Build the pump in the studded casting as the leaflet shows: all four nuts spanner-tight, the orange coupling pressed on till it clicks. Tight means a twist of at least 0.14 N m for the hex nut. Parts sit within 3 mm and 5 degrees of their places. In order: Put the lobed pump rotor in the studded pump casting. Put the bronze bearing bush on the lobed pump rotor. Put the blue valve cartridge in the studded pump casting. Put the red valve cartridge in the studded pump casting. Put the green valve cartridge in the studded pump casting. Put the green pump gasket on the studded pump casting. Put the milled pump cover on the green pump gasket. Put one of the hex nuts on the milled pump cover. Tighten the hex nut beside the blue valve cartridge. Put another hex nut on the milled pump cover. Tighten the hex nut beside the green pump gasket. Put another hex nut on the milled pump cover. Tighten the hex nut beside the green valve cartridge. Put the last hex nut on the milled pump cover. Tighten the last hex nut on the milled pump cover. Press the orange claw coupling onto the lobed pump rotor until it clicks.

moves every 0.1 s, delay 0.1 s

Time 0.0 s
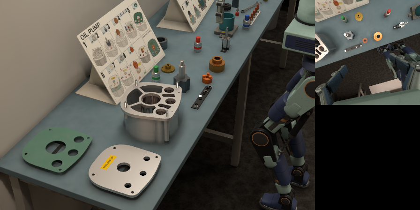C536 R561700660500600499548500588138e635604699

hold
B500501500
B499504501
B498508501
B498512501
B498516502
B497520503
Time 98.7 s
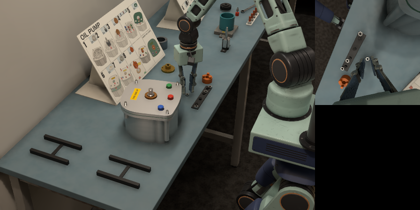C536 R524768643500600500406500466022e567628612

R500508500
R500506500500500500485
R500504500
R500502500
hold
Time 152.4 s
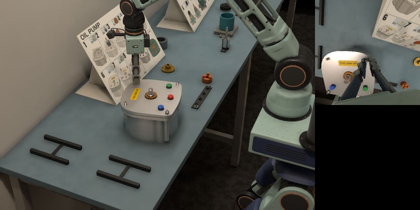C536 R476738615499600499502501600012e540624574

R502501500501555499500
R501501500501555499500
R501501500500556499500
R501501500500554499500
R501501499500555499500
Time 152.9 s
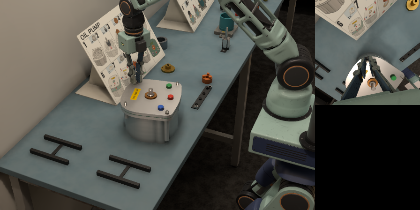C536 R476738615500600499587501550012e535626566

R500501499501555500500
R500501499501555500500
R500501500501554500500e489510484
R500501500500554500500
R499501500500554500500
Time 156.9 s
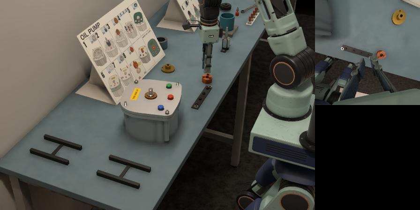C536 R544749652499600500478500598021e564616593

R512536507501470500500
R506529504501483500500
R502518501
R501508500
R500503500
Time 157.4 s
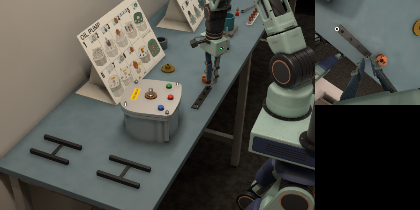C536 R548764654500600500444500583021e566623605

hold
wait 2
R499503499
R498507498e494504502
R498510498e494506504
R499510500e496506505
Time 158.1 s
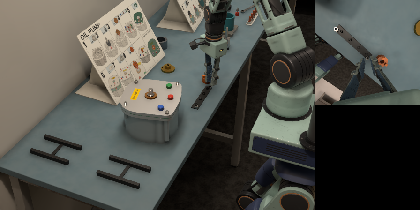C536 R548766654500600500445500583021e564624606

R500509500e497506506
R500507500500500500486e498505505
R500505500e499503503
Re500502502
hold
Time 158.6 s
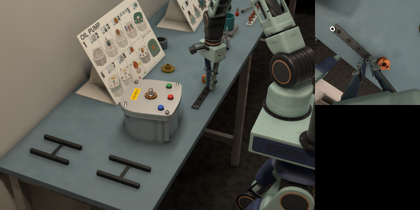C536 R548770654500600500445500583013e563627608

hold
R500494500
R500486500
R499471499500498500500
R497459496499496500500
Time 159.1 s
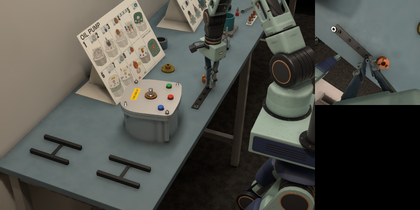C536 R548767654500600500445500583012e564625606

R490453488499494500500
R483454479499492500500
R476459471500489499500
R472465466500488499500
R470470463499488500500
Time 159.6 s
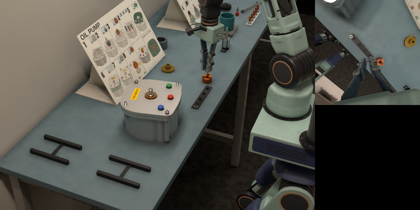C536 R541744645499600500434499575012e570613590

R469472463499488500500
R468473463499488500500
R467474462499488500500
R467478461499487500500
R468485462499486500500
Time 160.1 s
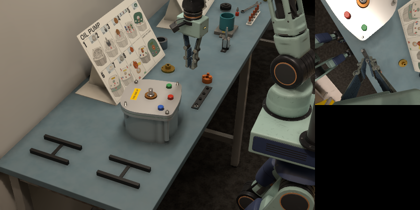C536 R524728625500600500419500559012e574606575

R475504471499488500500
R484521481499492501500
R493524491
R498517497500499501500
R500509499
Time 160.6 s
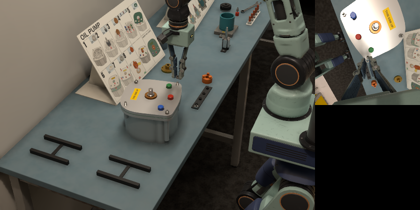C536 R513731612500600499410500543012e570607573

hold
hold
hold
R500502501
R500504501
R500506501
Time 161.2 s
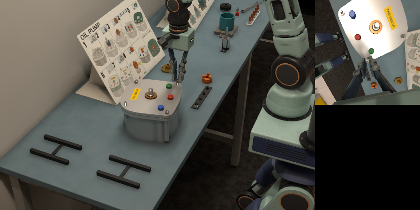C536 R513734611500600500410500543012e569608574

R500507500
R500506500
R500504500500504500500
R500502500500522500500
R500501500500542500500
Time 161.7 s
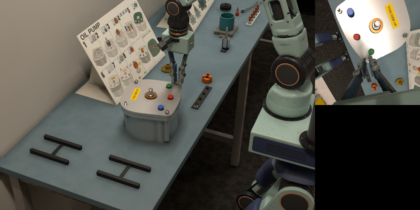C536 R513737611500600500411500545012e567609575

R501501500500552500500
R501501500500554500500e493501490
R501501500500554499500
R501501500500553499500
R501501500500554500500
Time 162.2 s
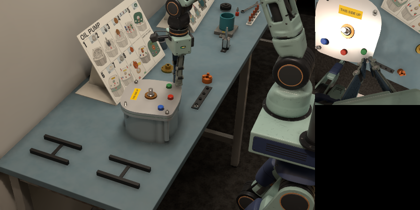C536 R513737611499600499480500598012e565609571

R501501500500554500500
R501501500500554499500
R501501500500554499500
R501501499500554499500
R500501499500554499500
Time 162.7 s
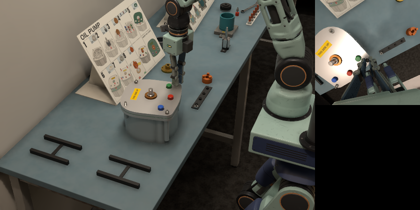C536 R513737611499600499572501569012e562609567

R500501499500553499500
R500501499500554500500
R500501499500554500500
R500501499500553499500
R500501499500553499500
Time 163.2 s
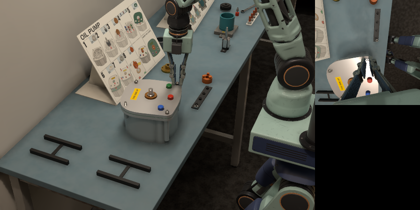C536 R513737611499600499597500475012e559610563

R500501499500554500500
R500501500500554500500
R500501500500553499500e487507485
R500501500501553499500
R500501500501554499500
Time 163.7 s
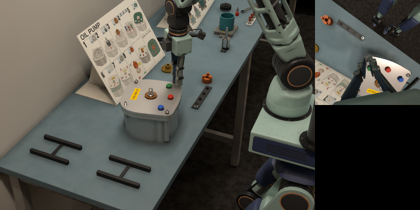C536 R513737611499600499532499405012e554612557

R500501500500554500500
R500501500500554500500
R500501500501554499500
R500501500501550499500e481514480
R500501500500531500500
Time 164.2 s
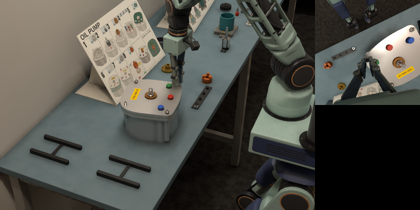C536 R513738611499600499436499423012e547617548

hold
hold
hold
R500500500500500500510e496504495
R500499500500500500505e494505493
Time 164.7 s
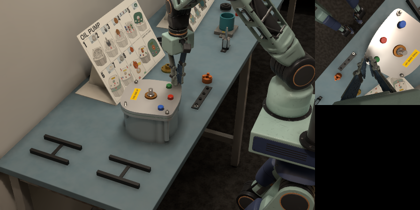C536 R513738611499600499417499444012e544619545

R500495500e497503493
R500491501500496500500e501500495
R500493500500477500504
R499498500500457500500
R500500500500448500500
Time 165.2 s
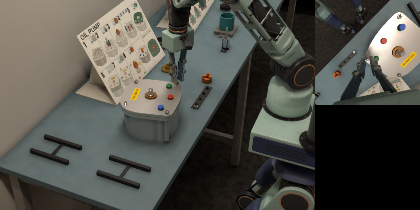C536 R513735611499600499426499433018e544619543

R500500500500447500500
R500500499500448500500
R500500499500446500500
R500500499500447500500
R500500500499447500500
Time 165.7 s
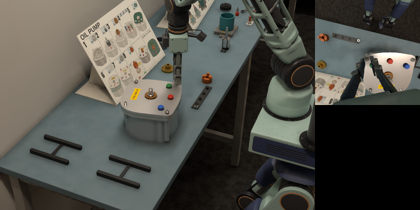C536 R513735611500600500516500401021e552613552

R501500500499447500500
R501500500500447500500
R501499499500447500500
R500500499499447500500
R500500500499446500500
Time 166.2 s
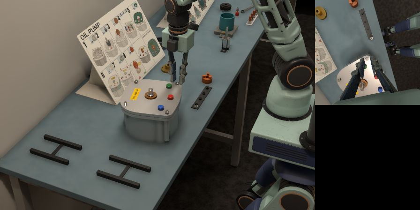C536 R513735611500600500591500459021e558610559

R501500501500447500500
R501500500500448501500e506498506
R500500500499448500500
R500500500499447500500
R500500501500446500500
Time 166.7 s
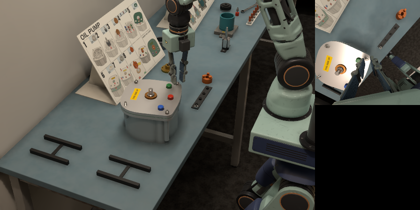C536 R513735611500600499584501554021e562609564

R501500501500447500500
R500500501500446500500
R500500501500448500500
R500500501500447500500
R500500500499447500500
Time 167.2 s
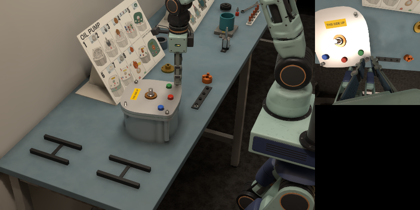C536 R514735611500600500499500600021e565608568

R499500501499447500500
R499500501500447500500
R499501500500449501500
R500505499500466501500
R500508500500485500500
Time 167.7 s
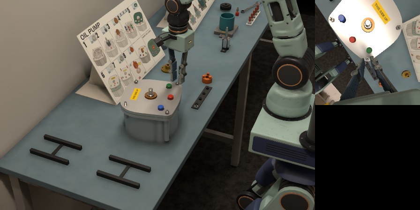C536 R513735612500600499416500555021e567608572

R500507500500495500500
R500503501500498500486
R500501500500501500500
R500500500500503500500
R500500500500503500500e498500496
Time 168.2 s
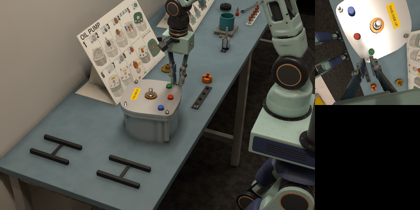C536 R513738612500600499409500542013e566609574

hold
hold
hold
hold
hold
R500500500500522500500
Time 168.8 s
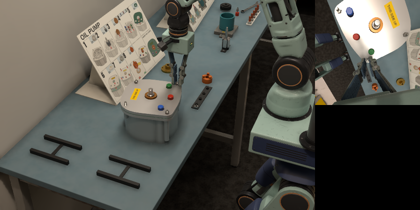C536 R513738612500600499411500545012e565609573

R500500500500545500500
R501500500500553500500
R501500500500553500500
R500500500500553499500
R500500500500553499500
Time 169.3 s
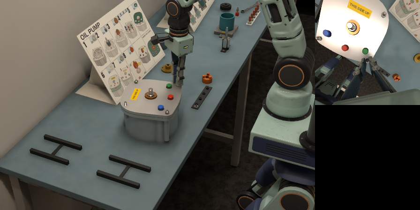C536 R513738611499600499463500593012e564609570

R500500500500554499500
R500500500501553500500
R500500500501553500500
R500500500500554500500
R500500500500553499500
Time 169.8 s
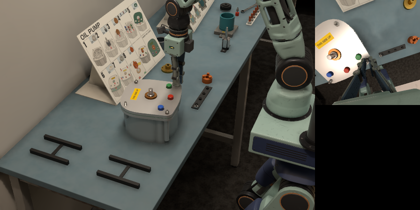C536 R513738611499600499558501581012e561609566

R500500500500554499500e491503487
R500500500501553500500
R500500500501554500500
R500500500500553500500
R500500500500553499500
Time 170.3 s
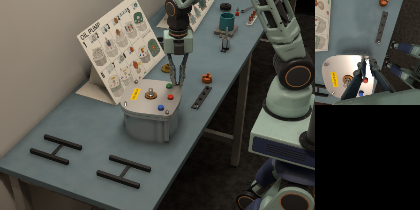C536 R513738611499600499600500494012e557611560

R500500500500553499500
R500500500501554500500
R501500500501554500500
R501500500500553500500e485509483
R501500500500553499500
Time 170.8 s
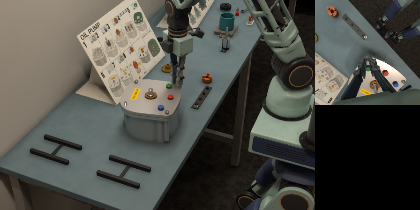C536 R513738611499600499549500413012e552614554

R501500500501553499500
R501500500501554499500
R501500501500554499500
R501500501500554499500
R501500501501550499500
